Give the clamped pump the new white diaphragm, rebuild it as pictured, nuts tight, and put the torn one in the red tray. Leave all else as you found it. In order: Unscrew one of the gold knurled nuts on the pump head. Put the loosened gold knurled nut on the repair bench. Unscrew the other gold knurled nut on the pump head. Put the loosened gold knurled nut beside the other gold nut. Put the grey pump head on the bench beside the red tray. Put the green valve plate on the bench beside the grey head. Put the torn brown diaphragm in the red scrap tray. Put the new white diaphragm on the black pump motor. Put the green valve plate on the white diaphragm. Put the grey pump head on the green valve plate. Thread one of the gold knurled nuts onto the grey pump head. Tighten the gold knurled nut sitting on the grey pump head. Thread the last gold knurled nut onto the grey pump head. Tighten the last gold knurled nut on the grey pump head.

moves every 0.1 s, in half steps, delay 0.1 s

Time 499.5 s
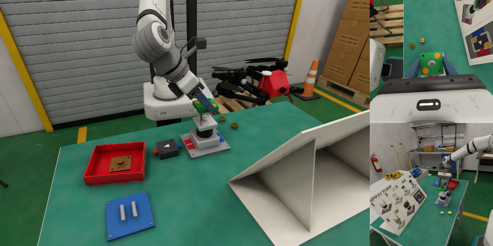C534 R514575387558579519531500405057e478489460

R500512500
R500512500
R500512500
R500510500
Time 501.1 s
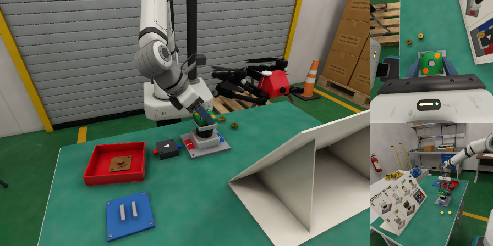C534 R514585387558579519531500405057e478491456

R500508500
hold
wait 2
R500500500500500500515
hold
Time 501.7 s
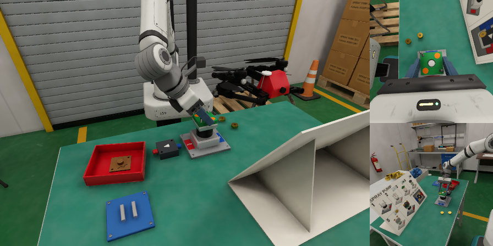C534 R514586387558579519531500405057e478491455

hold
hold
hold
hold
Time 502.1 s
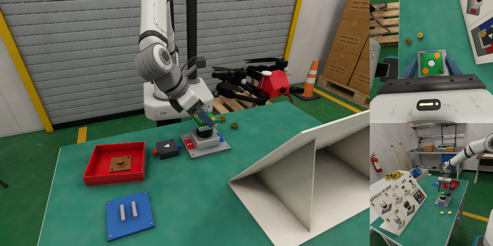C534 R514586387558579519531500405072e478491455

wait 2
R487490496
R473480491500500500508
R447474484
R427478476
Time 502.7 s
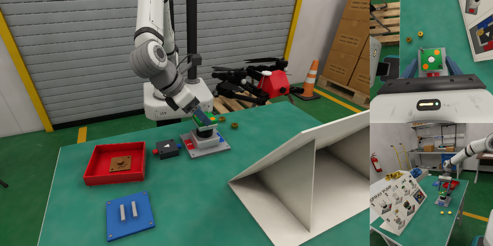C534 R511583386558579519531500405077e477491456

R412500471
R412526471
R427552476
R443566483
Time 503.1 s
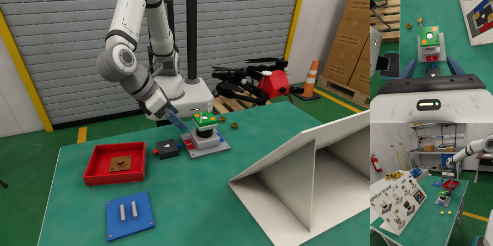C534 R493585380558579519531500405080e470494451

R461560489
R477542492
R489520498
hold
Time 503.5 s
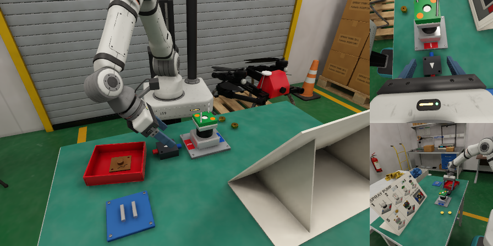C534 R485596378558579519531500405080e465499443

hold
hold
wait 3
R500514500
R500528500
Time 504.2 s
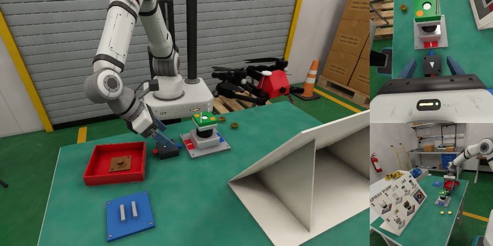C534 R485597378558579519531500405080e465500443

R500542500
R501546501
R501540501
R500526500
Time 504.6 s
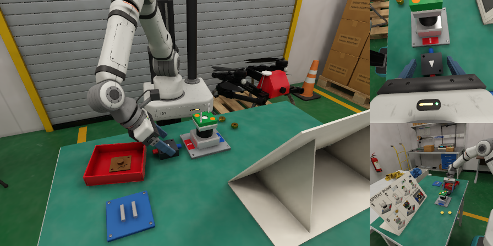C534 R485605378558579519531500405080e465503439

R500512500
hold
hold
hold
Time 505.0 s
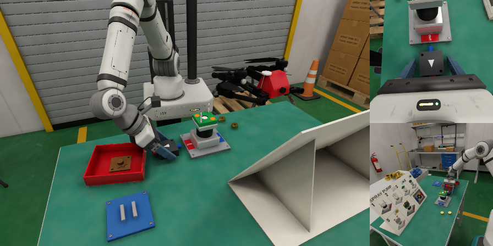C534 R485608378558579519531500405080e464503438

R500500500500500500468
hold
hold
hold
hold
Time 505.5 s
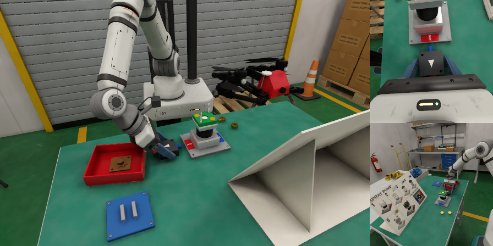C534 R485608378558579519531500405059e464503438

hold
hold
hold
R500482500
R500460500
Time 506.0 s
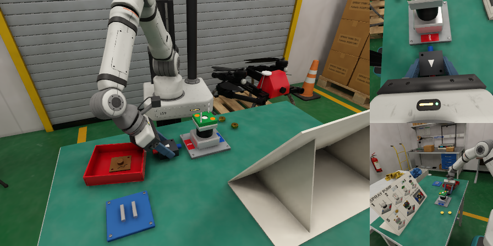C534 R485608378558579519531500405057e464503438

R500430500
R500408500
R503394503
R509390502
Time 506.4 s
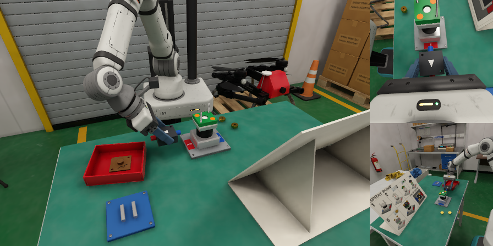C534 R486589378558579519531500405057e466497446

R523392508
R540402513
R569436523
R593474532
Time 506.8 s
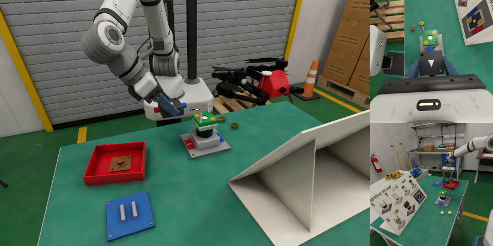C534 R494569381558579519531500405057e471491456

R602498534
R593504532
R563516523
R534524513
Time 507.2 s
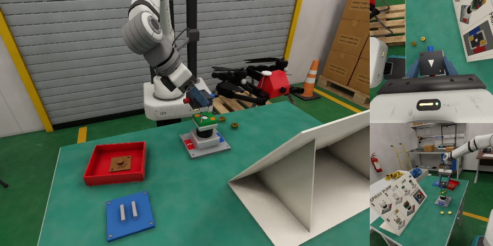C534 R512570387558579519532500405057e476489461

R513518504
hold
hold
hold
hold
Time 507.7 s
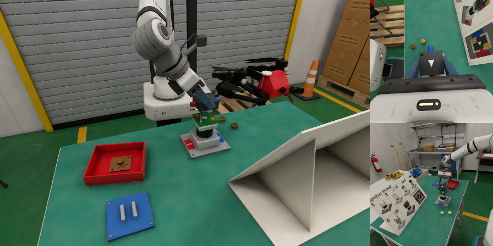C534 R515573388558579519531500405057e478489461

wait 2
R500500500
R500506500
R500510500
R500510500
R500508500
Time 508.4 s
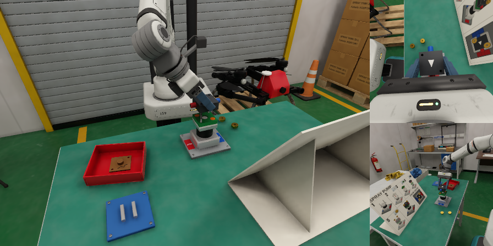C534 R515574388558579519531500405057e478489461

R500510500
R500512500
R500510500
R500510500
